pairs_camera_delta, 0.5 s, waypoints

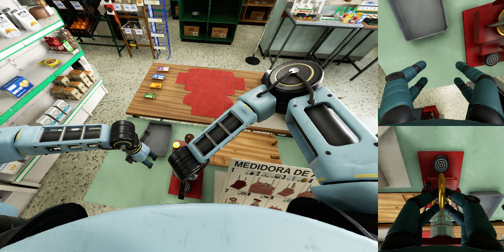R -9 190 525, 1 43 90, -99 -13 7, 0, tips 18 -3 129, 19 7 129, -19 12 130, -19 -9 130. L -196 148 559, 0 55 84, 92 32 -21, 54, tips 18 35 131, 19 -35 132, -19 -36 132, -19 35 131. Base. Camera 730, 0 -55 -84

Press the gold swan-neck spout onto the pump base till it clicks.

R: position x=-1 y=+6 z=+7 thumb thumb_x=+0 thumb_y=+10 thumb_z=-5 index index_x=+0 index_y=-16 index_z=-9 middle middle_x=+0 middle_y=-18 middle_z=-9 ring ring_x=+0 ring_y=+17 ring_z=-9 | L: position x=+0 y=+0 z=+0 grip=-1 index index_x=+0 index_y=+0 index_z=+0 middle middle_x=+0 middle_y=+0 middle_z=+0 ring ring_x=+0 ring_y=+0 ring_z=+0 | base forward=+0 left=+0 turn_left=+0.0
